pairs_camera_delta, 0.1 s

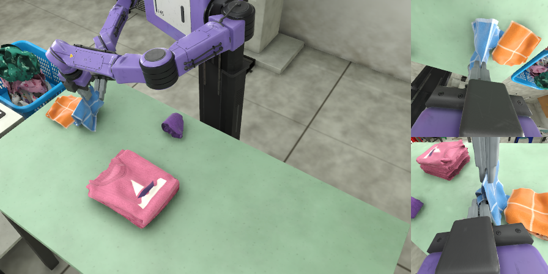R -387 -147 1384, -3 97 -25, -100 -2 3, 7. L -415 -146 1324, 7 49 87, -93 -27 23, 3. Base. Camera 1835, 0 -65 -76

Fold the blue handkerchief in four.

R: position x=-1 y=+0 z=+0 rotation rx=+0.0 ry=-0.1 rz=+0.1 grip=-3 | L: position x=+0 y=+0 z=+0 grip=-1 | base forward=+0 left=+0 turn_left=+0.0
